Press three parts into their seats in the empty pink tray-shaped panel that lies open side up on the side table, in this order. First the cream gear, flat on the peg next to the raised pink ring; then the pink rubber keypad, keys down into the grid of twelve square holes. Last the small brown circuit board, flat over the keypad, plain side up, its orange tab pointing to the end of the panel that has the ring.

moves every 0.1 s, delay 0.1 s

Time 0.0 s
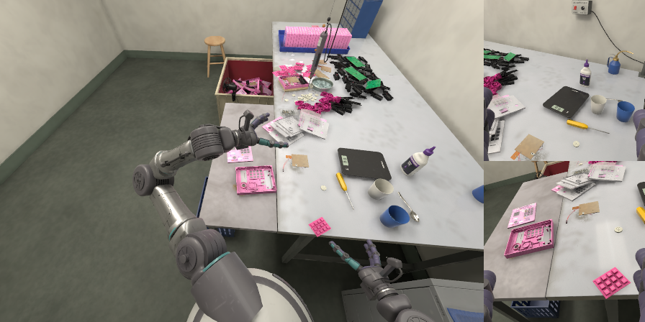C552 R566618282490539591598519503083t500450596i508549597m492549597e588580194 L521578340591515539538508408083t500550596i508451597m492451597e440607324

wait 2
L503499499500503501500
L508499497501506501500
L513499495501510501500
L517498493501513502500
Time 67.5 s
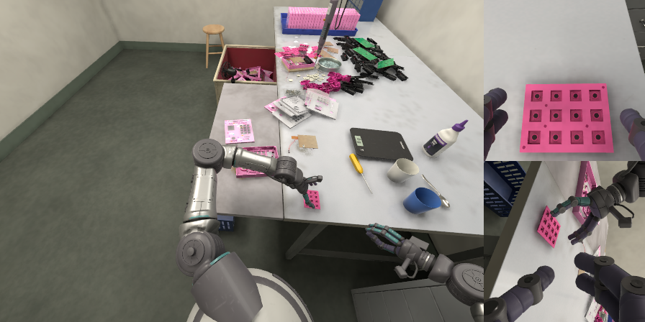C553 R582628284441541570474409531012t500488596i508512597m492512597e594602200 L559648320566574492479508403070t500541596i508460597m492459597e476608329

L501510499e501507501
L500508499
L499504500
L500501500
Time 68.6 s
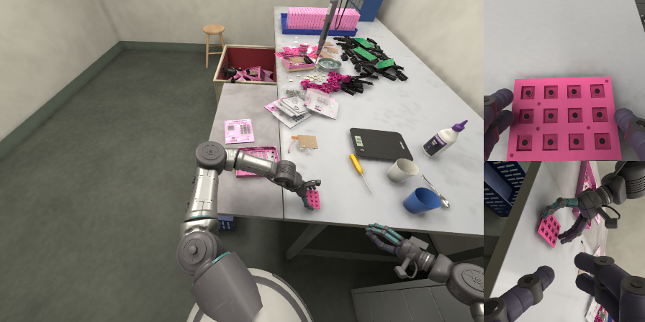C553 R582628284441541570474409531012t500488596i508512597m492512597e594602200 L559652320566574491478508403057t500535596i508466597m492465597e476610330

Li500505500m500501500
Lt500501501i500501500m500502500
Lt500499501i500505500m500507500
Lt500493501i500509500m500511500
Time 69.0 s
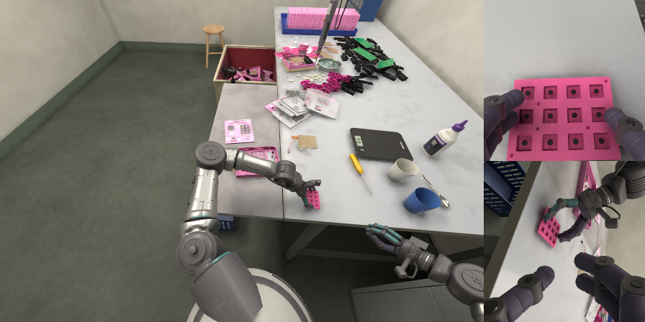C553 R582628284441541570474409531012t500488596i508512597m492512597e594602200 L559652320566574491478508403052t500532596i508470597m492467597e476610330

Lt500490500i500510499m500512500
hold
hold
hold
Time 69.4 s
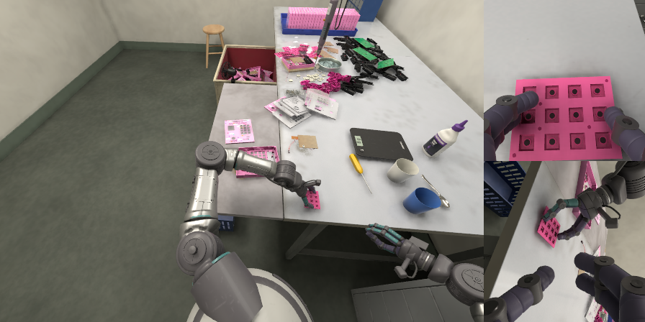C553 R582628284441541570474409531012t500488596i508512597m492512597e594603200 L559652320566574491478508403046t500531597i508480596m492468597e476610330

hold
L500498500t500492499i500499500
L500495500t500494500i500498501m500509500
L500491500t500496500i500497501m500508500
L500489500t500497500i500497501
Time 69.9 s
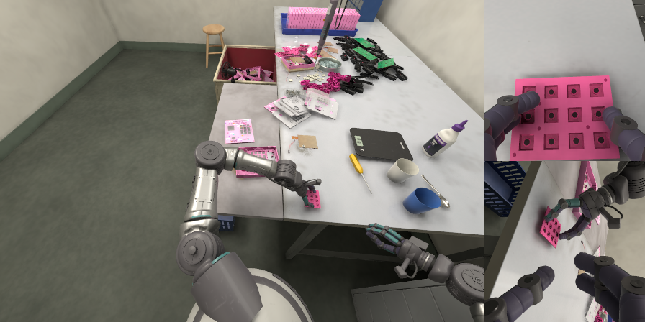C553 R582628284441541570474409531012t500488596i508512597m492512597e594603200 L559650320566574491478508403046t500530597i508479596m492467597e476610330

L500492500t500498500i500497500m500507500
Lt500498500
Lt500498500m500506500
Lt500498500i500499500
L498498501t500498500i500499500
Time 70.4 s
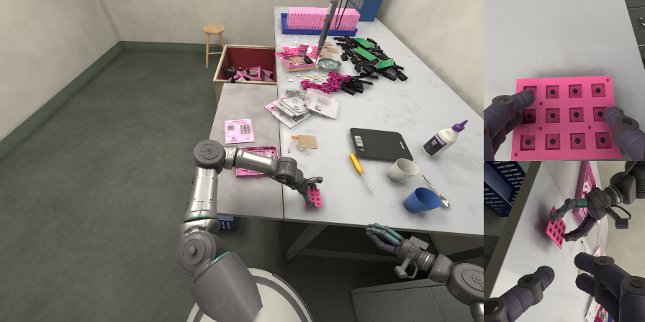C553 R582628284441541570474409531012t500488596i508512597m492512597e594602200 L559648320566574491478508403048t500531597i508476597m492468597e476609330

L492491509m500505500
L485484517500499500500t500498500
L483485518500494500500
L485490516500488500500t500498500
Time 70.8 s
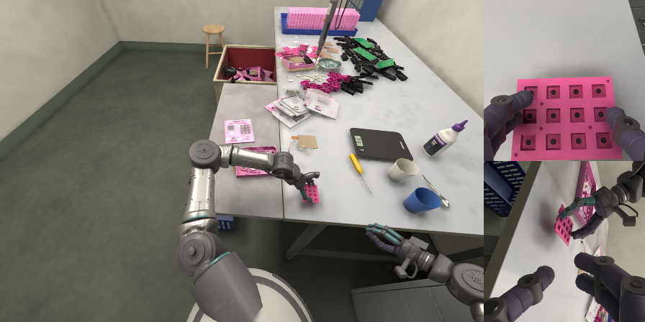C553 R582628284441541570474409531012t500488596i508512597m492512597e594602200 L556644324566574492479508403049t500532597i508475597m492468597e472608329

L486495515500484500500
L487498514500482501500
L488499513499482501500
L488500513499482500500
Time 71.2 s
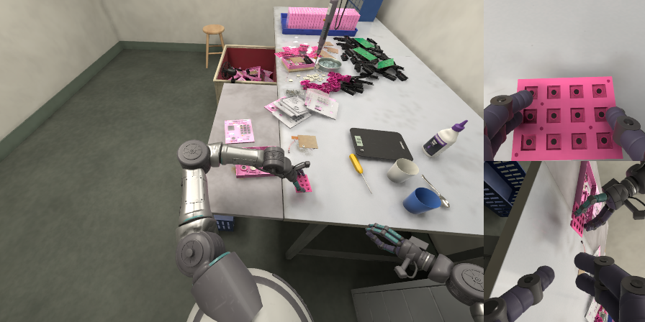C553 R582628284441541570474409531012t500488596i508512597m492512597e594603200 L550642331566575507501508400049t500532597i508475597m492469597e466608328

L488500513500482500500
L488500513500481501500
L488500513500481501500
L488500513500482501500
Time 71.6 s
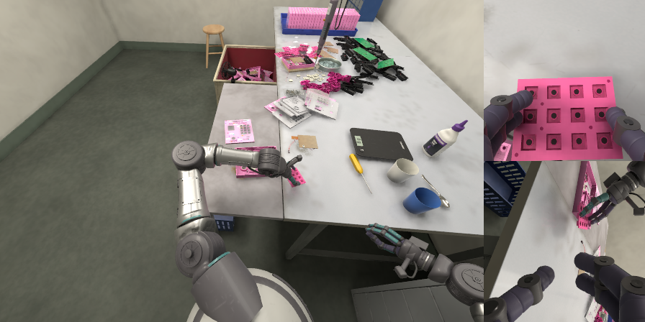C553 R582628284441541570474409531012t500488596i508512597m492512597e594602200 L544642338560575526532508405049t500532597i508475597m492469597e462608328

L488499513500482501500
L488499513500482500500
L489500513500482500500
L489500513499481501500
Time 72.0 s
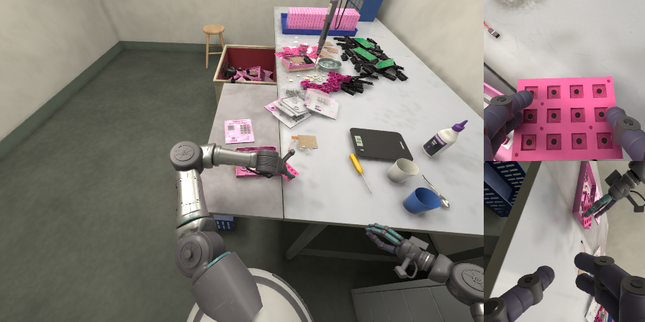C553 R582628284441541570474409531012t500488596i508512597m492512597e594602200 L538642344550576542556508418049t500532597i508475597m492469597e461608327

L489499513499481501500
L488500513500482500500
L488500514500482500500
L488500514500482501500e503502501
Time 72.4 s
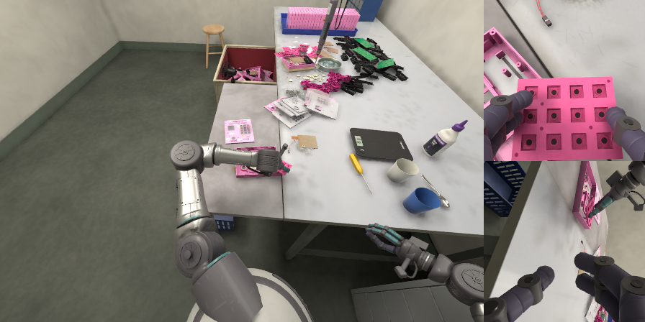C553 R582628284441541570474409531012t500488596i508512597m492512597e594602200 L533642351536576553577507437049t500532597i508475597m492469597e462607327

L489499513500482501500
L489499513499482500500
L489499514500482500500
L488500514500481501500
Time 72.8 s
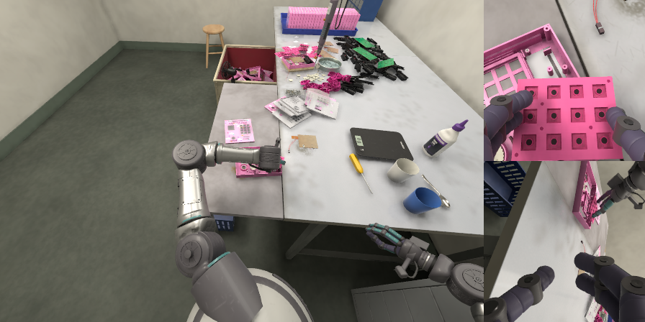C553 R582627284441541570474409531012t500488596i508512597m492512597e594602200 L528641356522577560590507457049t500532597i508475597m492469597e463607328

L488500513500481501500
L489500513500482500500
L488503515499484500500
L486507516499487501500
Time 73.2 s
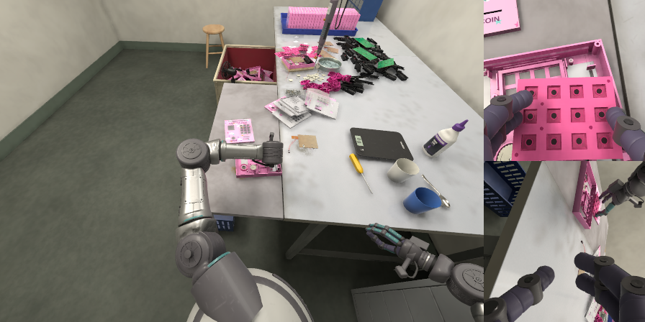C553 R582627284441541570474409531012t500488596i508512597m492512597e594602200 L522641363502577563599508487049t500532597i508475597m492469597e467606328

L486512516500493501500
L487514515
L492509509
hold
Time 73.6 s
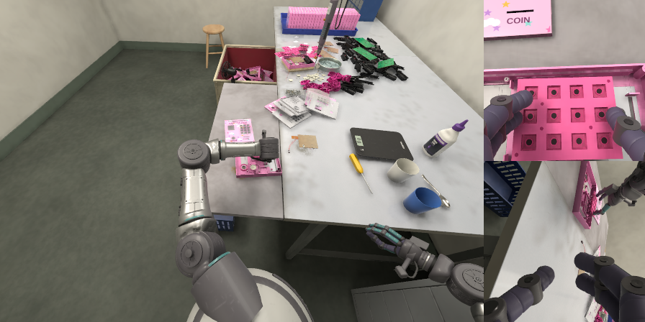C553 R582627284441541570474409531012t500488596i508512597m492512597e594602200 L517646369495578563600509497049t500532597i508475597m492469597e465608328

hold
hold
hold
L500504500496500499500
L500509500492500499500
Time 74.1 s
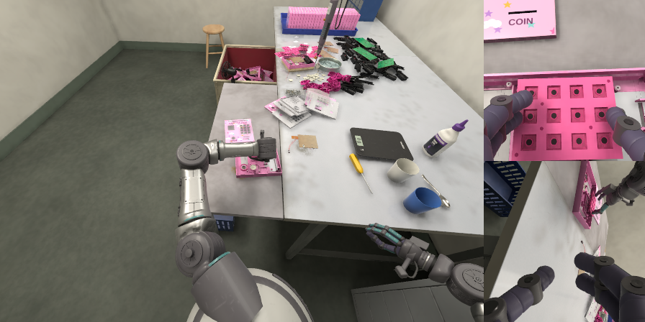C553 R582627284441541570474409531012t500488596i508512597m492512597e594602200 L516648370496579561600508496049t500532597i508475597m492469597e465608328

L500511501491500500500
L499510501492500500500
L499506500
hold
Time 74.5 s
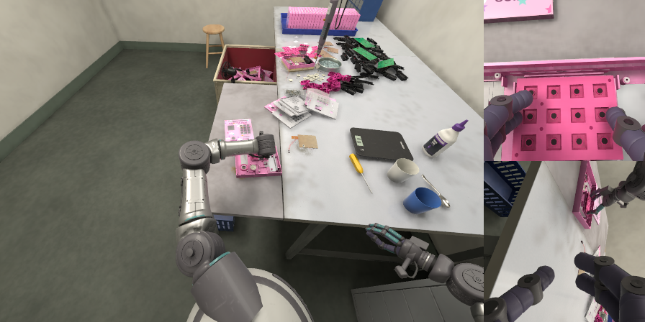C553 R582627284441541570474409531012t500488596i508512597m492512597e594602200 L516651370496585553600507495049t500532597i508475597m492468597e466609329

hold
L499502500502499500500
L499502500505498499500
hold
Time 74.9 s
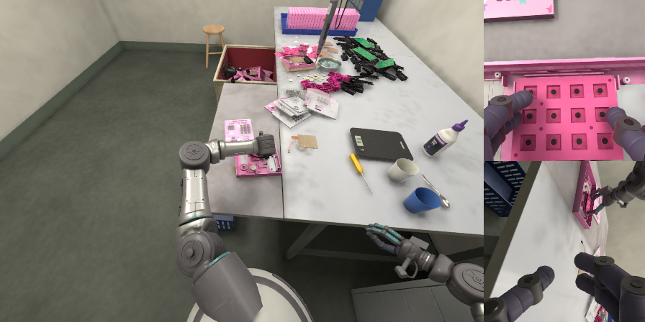C553 R582627284441541570474409531012t500488596i508512597m492512597e594602200 L516651370496584554600507496050t500533597i508475597m492468597e466609329

L499501500
L499501500501500500500
hold
hold
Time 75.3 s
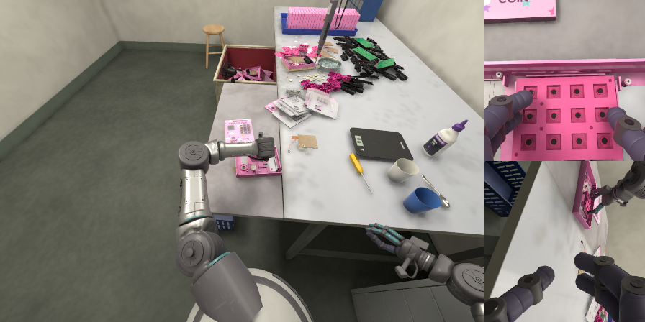C553 R582627284441541570474409531012t500488596i508512597m492512597e594602200 L516651370496582557600506497050t500533597i508475597m492468597e465609329

L500502500
L500503500501500500500
hold
hold
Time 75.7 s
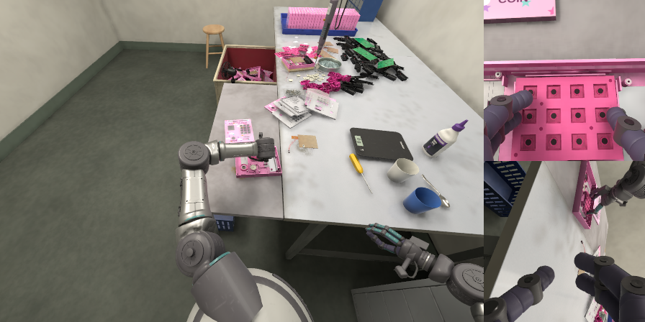C553 R582627284441541570474409531012t500488596i508512597m492512597e594602200 L516652370496582557600507497050t500533597i508475597m492468597e465609329

hold
Lt500498500i500499500m500504500
Lt500499500i500496500m500502500
Lt500501500i500493500m500500499
Li500493500m500499500
hold
Lt500502499i500497500
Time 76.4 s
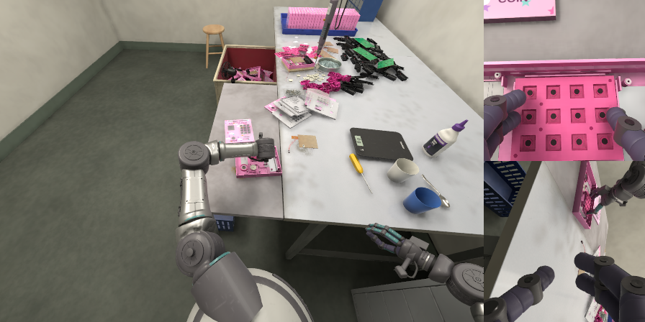C553 R582627284441541570474409531012t500488596i508512597m492512597e594602200 L516652370496582557600506497052t500533596i508470597m492468596e465609329

Lm500499501
hold
hold
L499499501t500502500m500498501
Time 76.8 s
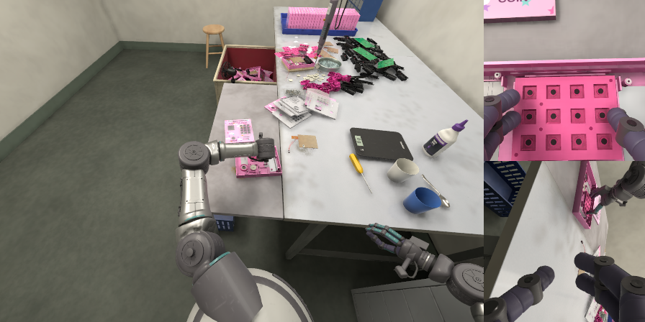C553 R582627284441541570474409531012t500488596i508512597m492512597e594602200 L516652370496582557600507497054t500533596i508467597m492468596e465609329

L499497501
L500496500t500502500
L500496500t500501500m500499500
Lt500499500m500500499
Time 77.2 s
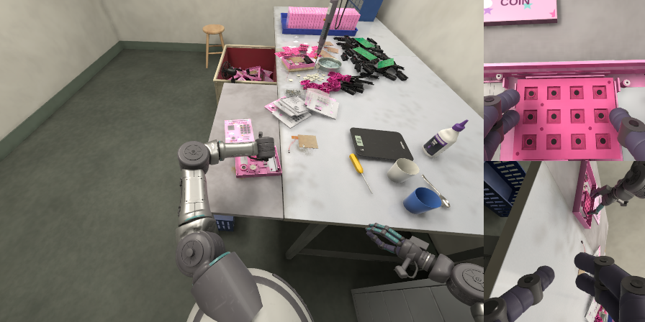C553 R582627284441541570474409531012t500488596i508512597m492512597e594602200 L516651370496582557600507497057t500535596i508467597m492466597e465609328

L500499500m500501499
hold
hold
L500499498507502501500t500497500i500503500m500503500
L500499497512503502500t500495500i500505500m500506500
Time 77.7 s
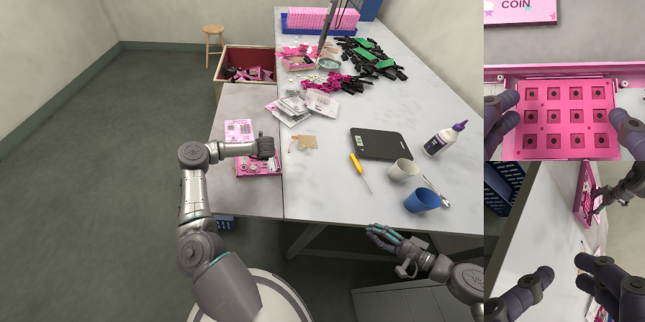C553 R582627284441541570474409531012t500488596i508512597m492512597e594602200 L516650370496581559600507497055t500534596i508467597m492467596e465609328

L500499498509502502500
Li500505500
Lt500498500
L500501500
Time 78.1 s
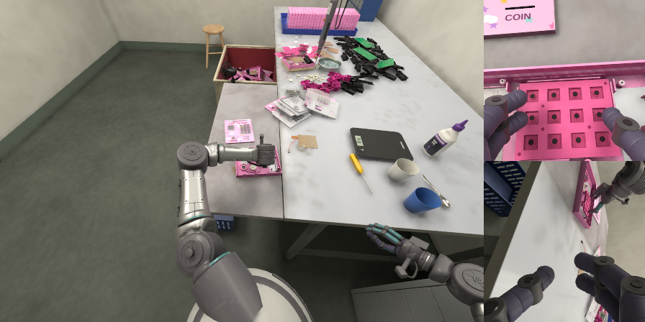C553 R582627284441541570474409531012t500488596i508512597m492512597e594602200 L516650370496574567599509495045t500529596i508472597m492473596e464609328

L500503500t500501500i500501500
L500504500t500495500i500505500m500506500
L500505500t500498500i500501500m500501500
L500505499t500495500i500503500m500503500
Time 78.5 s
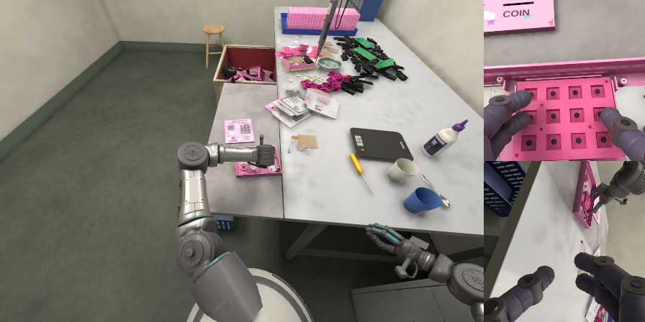C553 R582627284441541570474409531012t500488596i508512597m492512597e594602200 L516652370496574567599509495040t500527596i508476597m492475596e465610328

L500504499t500501500i500498500m500498500
hold
L499500500
L499494500t500502501m500499501
L500486500
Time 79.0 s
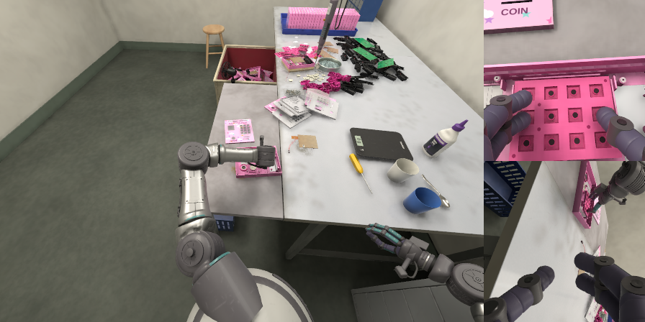C553 R582627284441541570474409531012t500488596i508512597m492512597e594602200 L516651370496574567599509495041t500527596i508474597m492474596e464609328

L500480500
L500479500t500499500m500501500
L500480500
L499484500
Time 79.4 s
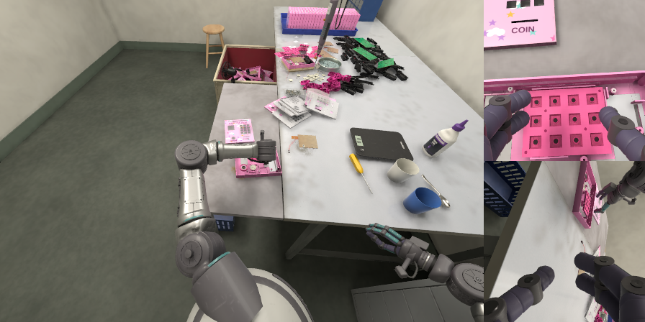C553 R582627284441541570474409531012t500488596i508512597m492512597e594602200 L516644370496574567599509495043t500528596i508474597m492473597e464607328

L499489500
L500494500
hold
hold
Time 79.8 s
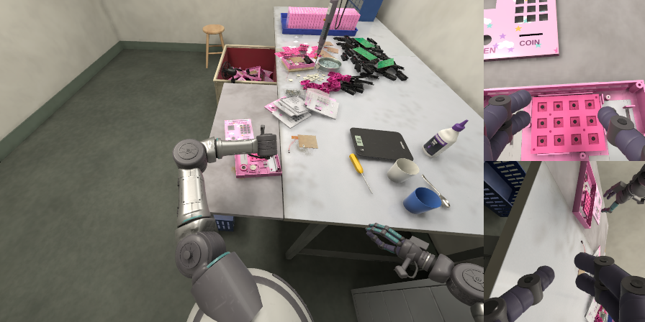C553 R582627284441541570474409531012t500488596i508512597m492512597e594602200 L516639370496574567599509495042t500527596i508474597m492474597e464606328

hold
L515500501t500503500i500496500m500497500e514501503
L530500502500501499500t500507500i500493500m500493500
L535501502501507498500t500510500i500490500m500490500
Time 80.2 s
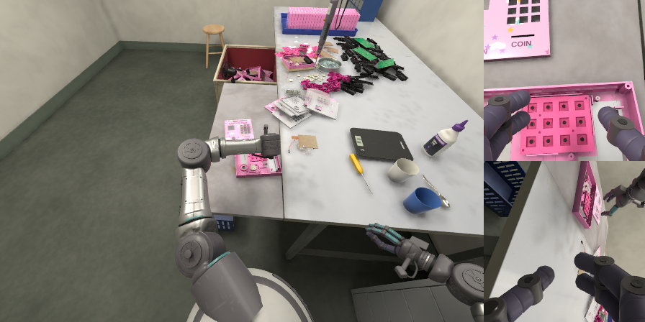C553 R582627284441541570474409531012t500488596i508512597m492512597e595602200 L521639370496574567599509495044t500528596i508473597m492473597e467606328

L533501502503514497500t500512500i500488500m500488500
L531502502504517496500t500512500i500488500m500488500
L531503502504518496500t500512500i500488500m500488500
L530503502504519496500i500489499m500489499
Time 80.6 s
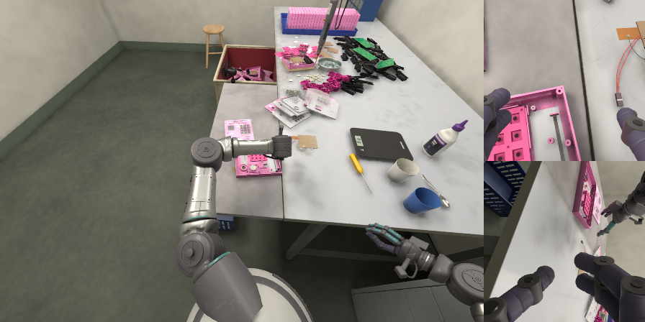C553 R582628284441541570474409531012t500488596i508512597m492512597e594602200 L535640371514571569597505475070t500541597i508460597m492460597e475606329

L530502502504520496500t500507499
L529502502503519495500i500497500m500497500
L529503502503519495500m500499500
L530502502504519496500t500501500
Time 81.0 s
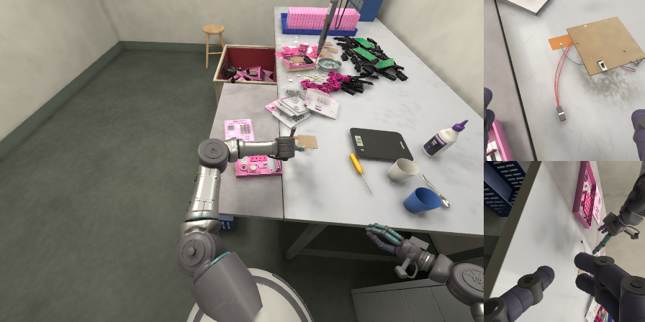C553 R582628284441541570474409531012t500488596i508512597m492512597e594602200 L549641372538566565586501449083t500549596i508451596m492451597e479607329

L530502502504519496500
L530503503504519495500
L530503503503519495500
L530504502503518496500
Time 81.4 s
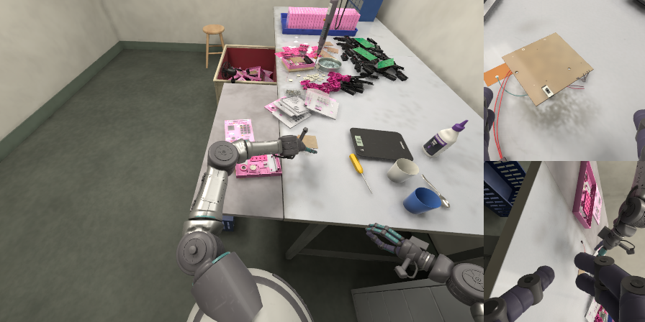C553 R582628284441541570474409531012t500488596i508512597m492512597e594602200 L563643373560559554567500426083t500550596i508451597m492451597e485609329

L530504502503516497500
L527507503503509498500
L523509502
L513506500
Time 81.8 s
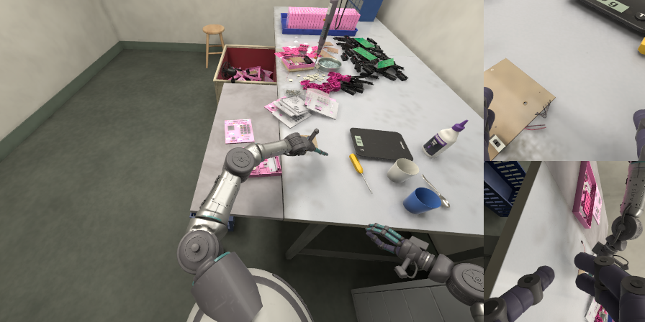C553 R582628284441541570474409531012t500488596i508512597m492512597e594602200 L576645374571554544553500415083t500550596i508451597m492451597e496614327

L504502500
hold
hold
L501505502
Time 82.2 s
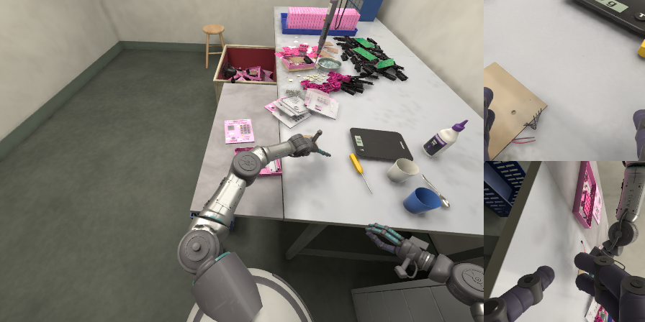C553 R582628284441541570474409531012t500488596i508512597m492512597e594602200 L578647374571554544553500415083t500550596i508451597m492451597e501616325

L503510504499501500500
L503512504
L502511503500500500500
L501507501
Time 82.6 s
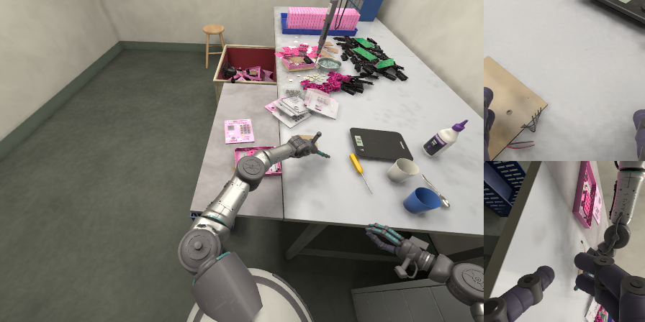C553 R582628284441541570474409531012t500488596i508512597m492512597e594602200 L579651375571555543552500415083t500550596i508451597m492451597e504619323

L500504500
L500502499
L500500497
L499500495
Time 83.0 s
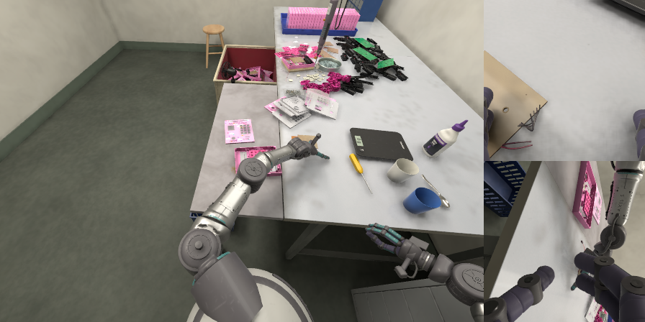C553 R582628284441541570474409531012t500488596i508512597m492512597e594602200 L579652375571555544552500415083t500550596i508451597m492450596e505621323

L498500493
hold
Lm500502501
L500500499
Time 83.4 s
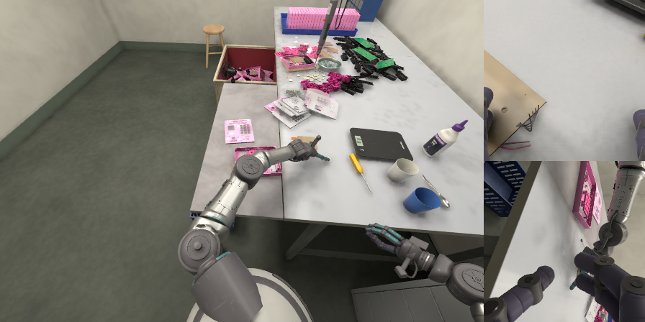C553 R582628284441541570474409531012t500488596i508512597m492512597e594602200 L579652373571555544552500415083t500550596i508451597m492450596e503619324

hold
hold
L500500497m500503501
L499500494
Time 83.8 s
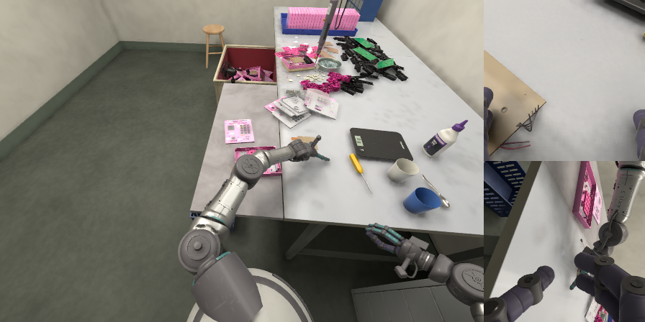C553 R582628284441541570474409531012t500488596i508512597m492512597e594602200 L579652373571555544552500415083t500550596i508451597m492450596e502619324

L498500489
L497500483
L496500478
L495501474
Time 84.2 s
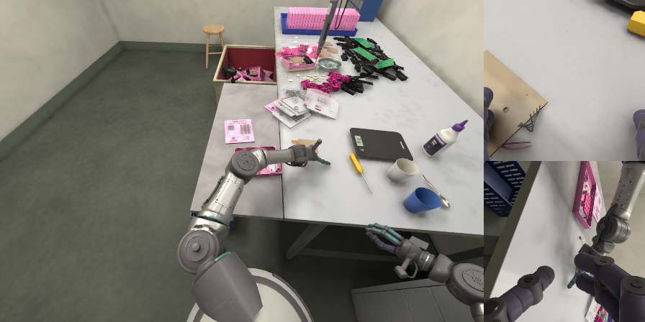C553 R582628284441541570474409531012t500488596i508512597m492512597e594602200 L578653367571555544552500415083t500550596i508451597m492450596e499616326

L495501472
L496500471m500503502
L496500472m500504502e488506504
L495500474e490506503
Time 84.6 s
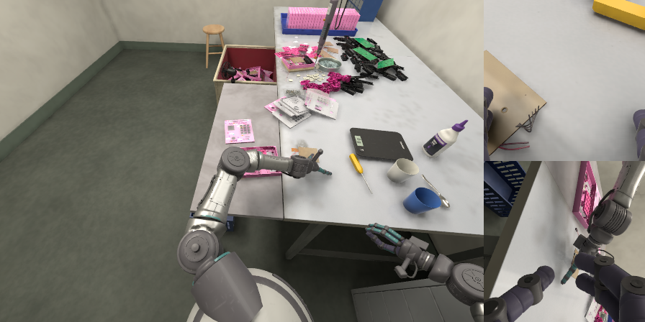C553 R582628284441541570474409531012t500488596i508512597m492512597e594602200 L576653353571555544552500415083t500550596i508451597m492450597e491615328

L496500477
L497500481
L498500487
L499500492
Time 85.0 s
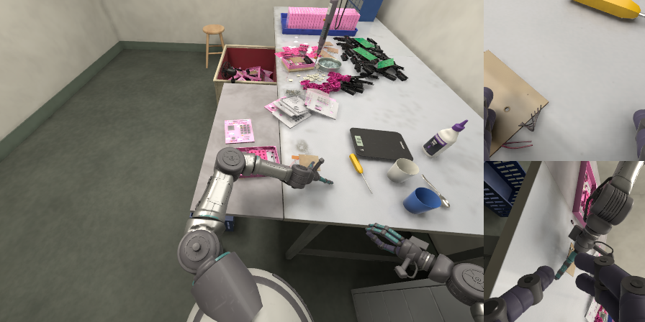C553 R582627284441541570474409531012t500488596i508512597m492512597e594602200 L574652346571555544552500415083t500550596i508451597m492451597e490616329

L499498496
L500495499
L500491500m500501500
L500489500m500498499
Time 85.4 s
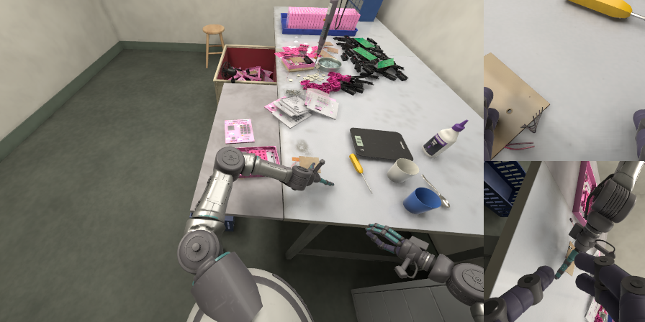C553 R582627284441541570474409531012t500488596i508512597m492512597e594602200 L574651344571555544552500415083t500550596i508451597m492453598e489615329

hold
L500498500
hold
hold
L497498505498491502500t500496500i500503500m500503500
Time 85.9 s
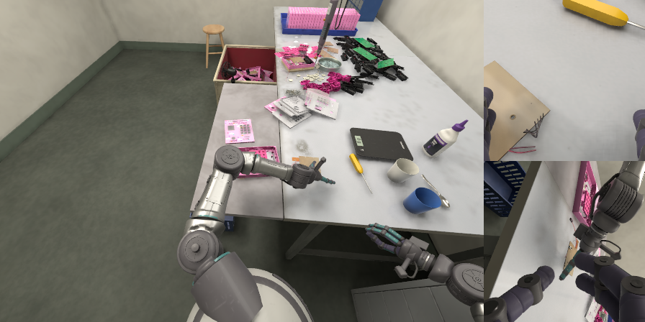C553 R582627284441541570474409531012t500488596i508512597m492512597e594602200 L574649344571555544552500415083t500550596i508451597m492451597e489614329

L495497510496482504500t500495502i500503501m500502501
L495496512496479506500t500484504i500512503m500512503
L495497512496478506500t500499500i500501500m500501500
L495497512495478506500t500497501i500503501m500503501
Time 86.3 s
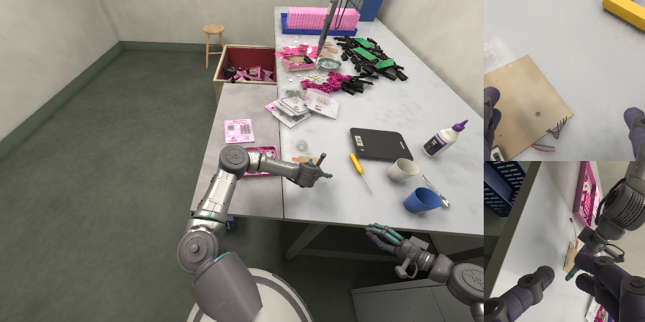C553 R582627284441541570474409531012t500488596i508512597m492512597e594602200 L571648349551563559575500434070t500540599i508458599m492458599e495611327

L495496512495478505500t500485501i500512502m500511502
L495497513495478505500t500503498i500498498m500498498
L495497513496479506500t500494500i500504500m500504500
L495497513496479506500t500511497i500492497m500492497
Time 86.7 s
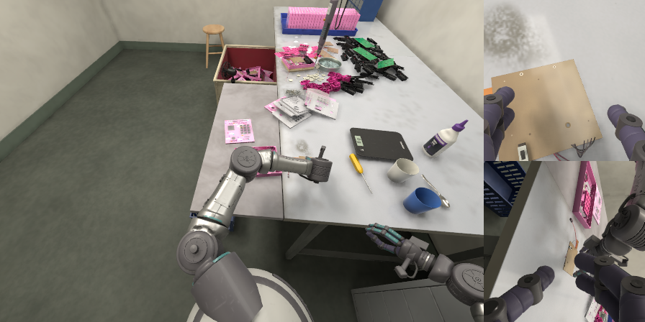C553 R582628284441541570474409531012t500488596i508512597m492512597e594602200 L569647355525571566592503462066t500538598i508461599m492460599e503610324

L496497512496480505500i500495498m500495498
L497498507497488503500t500507498
Lm500498499
hold
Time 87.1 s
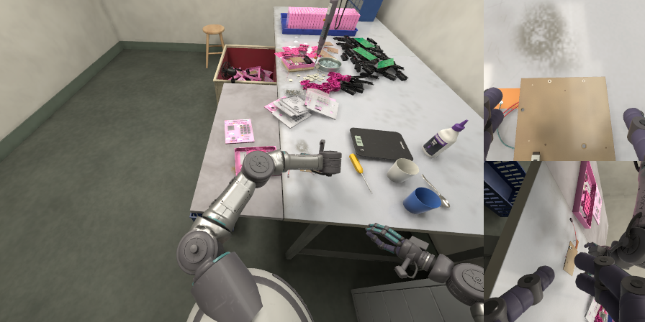C553 R582627284441541570474409531012t500488596i508512597m492512597e594602200 L567646358508574566598507480077t500545596i508456597m492456597e509609320

L500500500500500500500
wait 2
L500507500
L500513500
L500513500
